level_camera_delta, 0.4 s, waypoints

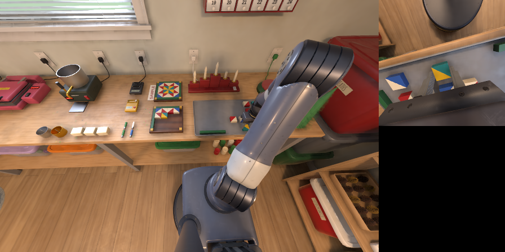R 351 658 419, 0 100 1, -100 0 -7, 39. Base. Camera 687, 0 84 54, 100 0 0

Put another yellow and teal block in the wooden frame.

R497484501500500500497 B500500500
